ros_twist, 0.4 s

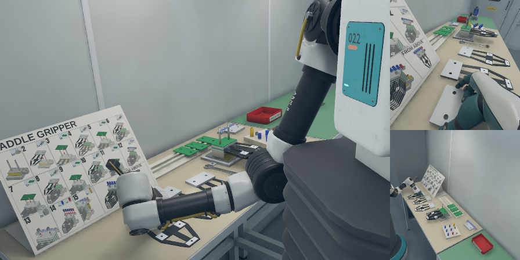R 426 -405 863, 33 -38 -86, -76 -65 0, 59, tips 16 -5 125, 15 93 125, 6 44 70, -10 41 62, -21 40 56. Base. Camera 358 451 1394, -10 -94 -33, -99 13 -7

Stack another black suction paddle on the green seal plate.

twist: {linear: {x: 0.000, y: -0.002, z: 0.019}, angular: {x: 0.00, y: 0.00, z: 0.00}}
gripper: {position: 0.044}
thumb: {thumb_x: 0.000, thumb_y: 0.000, thumb_z: 0.000}
index: {index_x: 0.000, index_y: 0.000, index_z: 0.000}
middle: {middle_x: 0.000, middle_y: 0.000, middle_z: -0.011}
ring: {ring_x: 0.000, ring_y: 0.002, ring_z: -0.010}
little: {little_x: -0.001, little_y: 0.004, little_z: -0.008}
cmd_vel: {linear: {x: 0.000, y: 0.000}, angular: {z: 0.000}}
